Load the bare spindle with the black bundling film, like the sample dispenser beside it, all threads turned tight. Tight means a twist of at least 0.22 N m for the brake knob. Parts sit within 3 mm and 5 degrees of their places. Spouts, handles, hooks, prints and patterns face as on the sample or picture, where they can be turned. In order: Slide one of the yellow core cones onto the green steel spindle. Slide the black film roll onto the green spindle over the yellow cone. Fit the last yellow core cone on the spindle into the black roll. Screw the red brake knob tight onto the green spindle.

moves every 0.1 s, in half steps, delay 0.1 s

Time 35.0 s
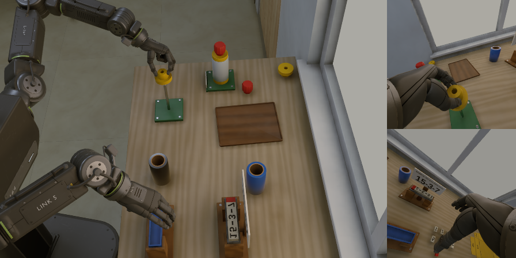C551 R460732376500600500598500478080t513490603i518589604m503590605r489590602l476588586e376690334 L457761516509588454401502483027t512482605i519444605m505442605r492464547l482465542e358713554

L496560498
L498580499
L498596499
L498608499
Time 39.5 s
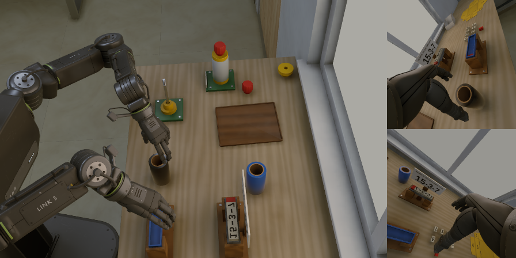C551 R460732375500600500598500478080t513490603i518589604m503590605r489590602l476588586e376690334 L454773447500600500435500576081t513508604i520414605m505414605r492467555l482467550e414749533

hold
hold
hold
hold
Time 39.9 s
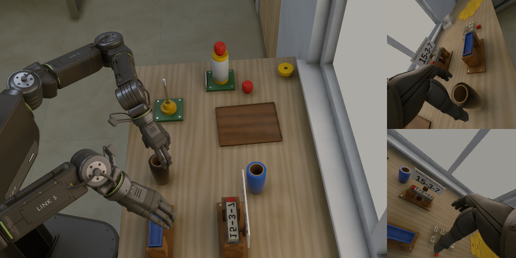C551 R460732375500600500598500478080t513490603i518589604m503590605r489590602l476588586e376690334 L454777447500600500436500576081t513508604i520414605m505414605r492467555l482467550e414749534

L498514499t500495501i500504501m500502500
L499530497t500493501i500506501m500505500
L499544497i500505500
L501546498t500495500i500503500m500505500
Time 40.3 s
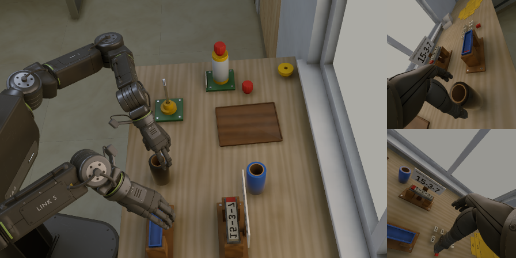C551 R460732375500600500598500478080t513490603i518589604m503590605r489590602l476588586e376690334 L454780446500600500435500576072t513503605i520418606m505417605r492467555l482467550e414750534

L498540499t500497500i500503500m500505500
L498530499t500497500i500504500m500505500
L498518499t500496500m500505500
Li500503500m500505500
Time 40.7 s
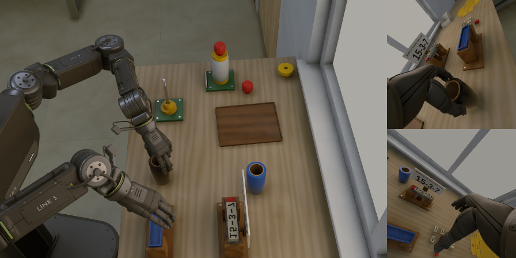C551 R460732375500600500598500478080t513490603i518589604m503590605r489590602l476588586e376690334 L454786446500600500435500576063t513498605i520423606m505423605r492467555l482467550e413752534

Lt500497500i500503500m501505500
Lt500497500i500503500m501505500
Lt500497500i500503500m500505500
Lt500501500i500503500m500502500
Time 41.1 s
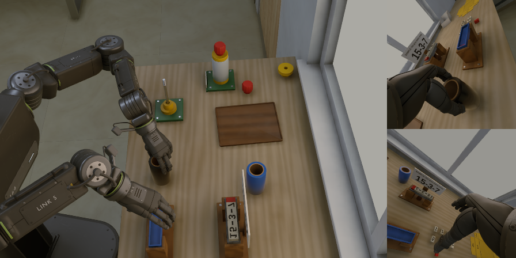C551 R460732375500600500598500478080t513490603i518589604m503590605r489590602l476588586e376690334 L454787446500600500435500576055t513495605i520427606m506429605r492467555l482467550e413753534

Li500504500m500500499
hold
Lt500501500i500504500m500499500
Lt500495500i500501500m500503500
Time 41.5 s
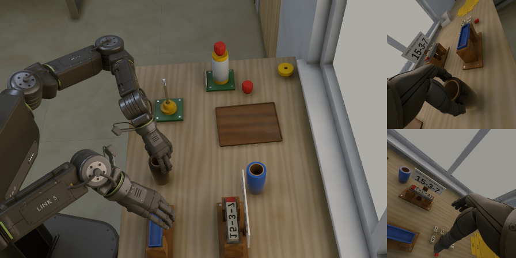C551 R460732375500600500598500478080t513490603i518589604m503590605r489590602l476588586e376690334 L454787446500600500435500576055t513497605i520429606m505429605r492467555l482467550e413753534

Lt500486500i500505500m500507500r500500498l500500498
Lt501477498i499509499m500511498
Lt501477498i499510499m500510498r500500497l501500498
Lt501477497i499512498m500512497l501499498
R498494499 L498494499r500500498
R498482499e502486501 L498482499r500500498l500500498e503480499
R497464501e502468501 L498462499r500500498l500500498e503464499
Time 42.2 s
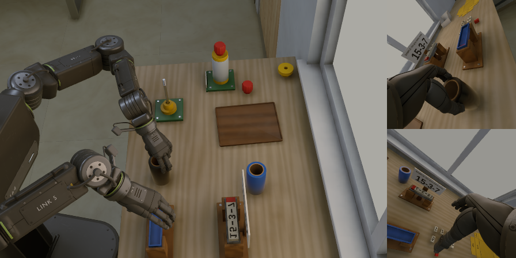C551 R460732375500600500598500478080t513490603i518589604m503590605r489590602l476588586e376690334 L454787446500600500435500576051t513494605i520430605m506431605r492467552l483466547e413753534

R496444500e502452501 L498444499e503448499
R496436500e502444501 L497432501r500500498l500500498e503442499
R496432498e501442503 L497432501e503440499
R498440499e504444502 L498438499e501444498
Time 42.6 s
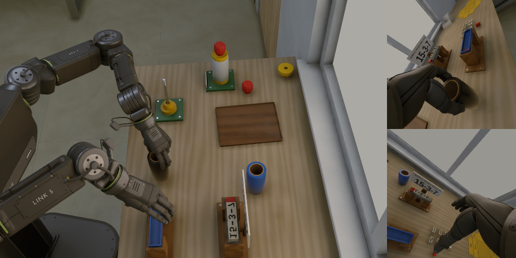C551 R460725376500600500598500478080t513490603i518589604m503590605r489590602l476588586e376684334 L454779446500600500435500576051t513494605i520431605m506431605r492467550l482466545e413746534

R498446499e504446500 L498446499t502477497r500499499l500499499e501446498
R498462499e505452498 L498460499e501454498
hold
Lr499499499l500499499
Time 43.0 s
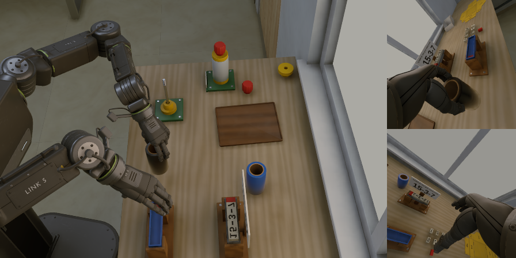C551 R460716375500600500598500478080t513490603i518589604m503590605r489590602l476588586e376674334 L454770446500600500435500576051t513494605i520430605m506431605r492466549l482466544e413737534

hold
hold
L508488515500496500500
L518480533500488500500t501477497r500499499
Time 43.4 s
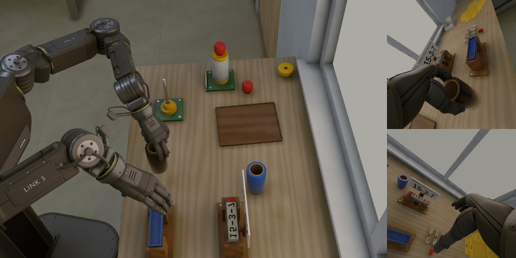C551 R460715375500600500598500478080t513490603i518589604m503590605r489590602l476588586e376673334 L454770446500600500435500576051t513494605i520430605m506431605r491465548l482465543e413735534

L532466559500480500500
L542458581500472500500
L546448601501464498500
L542442613501460498500
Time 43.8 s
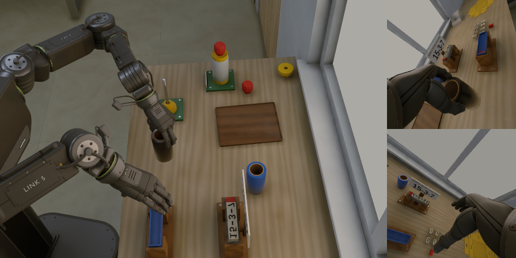C551 R460715375500600500598500478080t513490603i518589604m503590605r489590602l476588586e376673334 L460765456500600500427500568051t513494605i520430605m506431605r491464547l482465543e410733538

L534438620500456500500
L527436623500454500500
L514434626500452500500
L502434627501452498500
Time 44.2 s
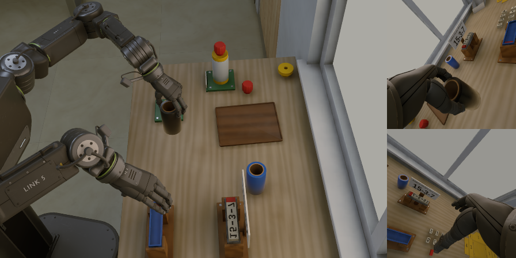C551 R460715376500600500598500478080t513490603i518589604m503590605r489590602l476588586e376673334 L466754478500600499411500546051t513494605i520430605m506431605r491464547l482465543e399726547

R496498498 L489436627500452500500
L479438625500454500500
L467442623502456501500
L458448619502458501500
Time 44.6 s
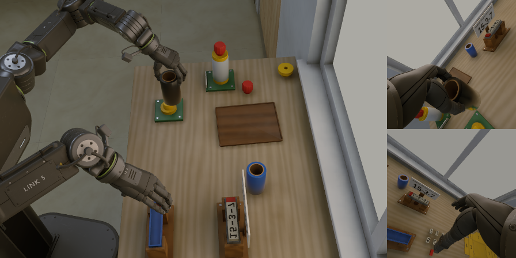C551 R460715376500600500598500478080t513490603i518589604m503590605r489590602l476588586e376673334 L464744499500600499402500521051t513494605i520430605m506431605r491464547l482465543e387720553

L453462606502464501500
L455476587500470500500
L467496557
L481510531502490501500e471496506
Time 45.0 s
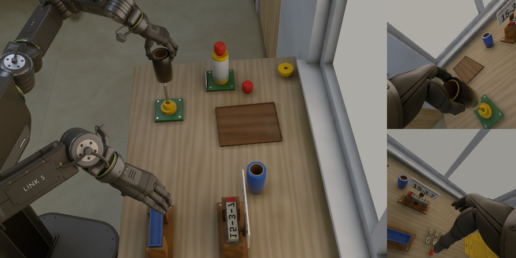C551 R460715376500600500598500478080t513490603i518589604m503590605r489590602l476588586e376673334 L457739515501600499400501503051t513494605i520430605m506431605r491464547l482465543e373716557

L490512511502496501500e490504502
hold
hold
L496498498
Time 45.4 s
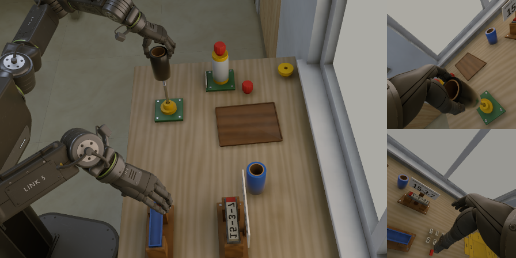C551 R460715376500600500598500478080t513490603i518589604m503590605r489590602l476588586e376673334 L457741516500600500400500501051t513494605i520430605m506431605r491464547l482465543e372716557

hold
hold
hold
L499514497502500501500
L502532496504500502500
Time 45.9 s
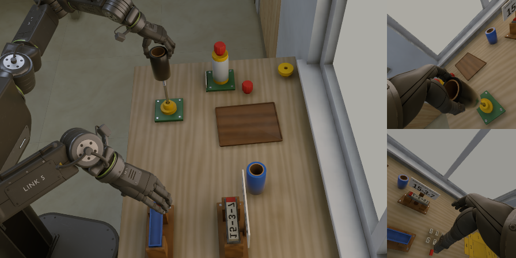C551 R460715376500600500598500478080t513490603i518589604m503590605r489590602l476588586e376673334 L456741516500600500400500501051t513494605i520430605m506431605r491464547l482465543e372716557

L500552496
L499566497
L496582498
L496596498
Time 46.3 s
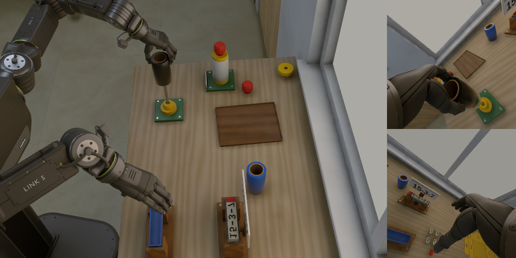C551 R460715376500600500598500478080t513490603i518589604m503590605r489590602l476588586e376673334 L457749516499600501400499501051t513494605i520430605m506431605r491464547l482465543e371716557

L496602498
L496602498
L496590498
L496574498
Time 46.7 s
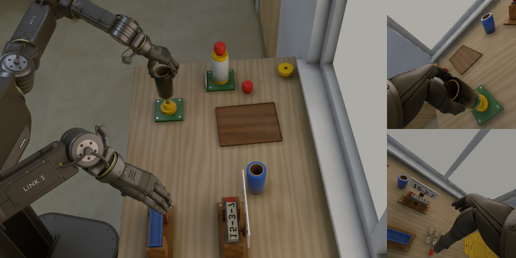C551 R460715376500600500598500478080t513490603i518589604m503590605r489590602l476588586e376673334 L457765516499600501400499501051t513494605i520430605m506431605r491464547l482465543e370716557

L496558498
L498544499
L498536499
L499530497
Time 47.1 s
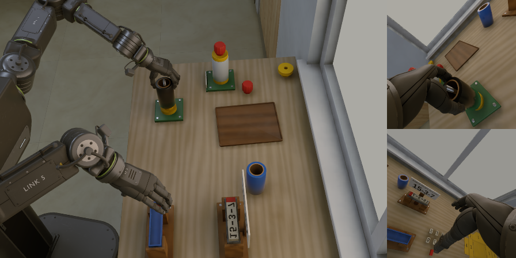C551 R460715376500600500598500478080t513490603i518589604m503590605r489590602l476588586e376673334 L457777516499600501400499501051t513494605i520430605m506431605r491464547l482465543e372717557

L496520498
hold
L496500498
hold
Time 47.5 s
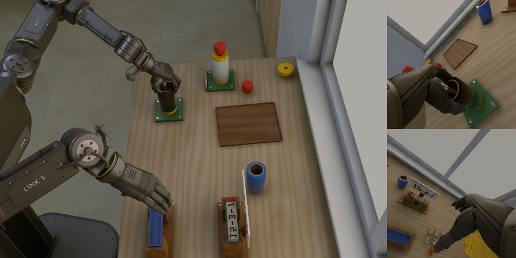C551 R460715376500600500598500478080t513490603i518589604m503590605r489590602l476588586e376673334 L457780516499600501400499501051t513494605i520430605m506431605r491464547l482465543e373717557

L498498499502500501500
hold
hold
hold
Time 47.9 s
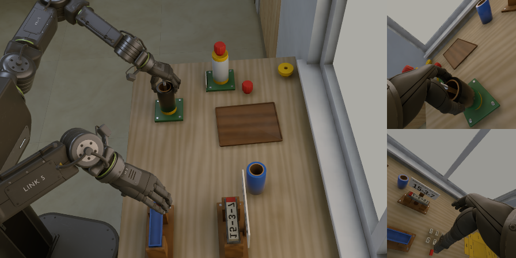C551 R460715376500600500598500478080t513490603i518589604m503590605r489590602l476588586e376673334 L457780516499600502400499501051t513494605i520430605m506431605r491464547l482465543e373717557

Lt500488499i500506500m500506499
L497496496t500499500i500500501m500501500
L499486497t500501500i500499500m500499500
L497474496t500501500i500498500m500498500
L498454499t500501500i500498499m500498500
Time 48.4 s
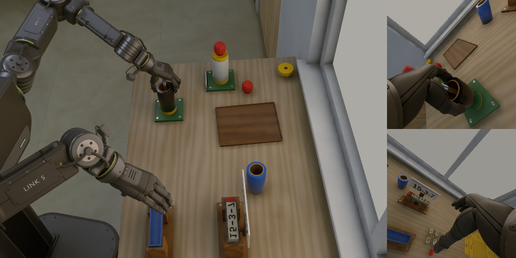C551 R460715376500600500598500478080t513490603i518589604m503590605r489590602l476588586e376673334 L457780516499600502400499501054t513496604i520429605m506430605r491464547l482465543e373717557

L496438500t500502500i500497500m500497500
L498422499t500508500i500491500m500491500r500500502l500501503
L496414498t500512499i500486500m500486500r500501503l500501502
L498414499t500509499m500488500r500501506l501502505
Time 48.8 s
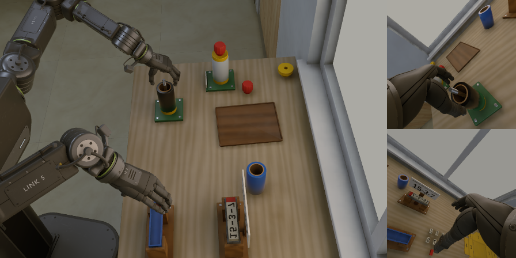C551 R460715376500600500598500478080t513490603i518589604m503590605r489590602l476588586e376673334 L457770516499600502400499501066t513501605i520422605m506423605r491464548l482465544e371716557

L496424498r500501505l500501502
L496448498l501502503
Ll501501502
Lr500500502l501501502
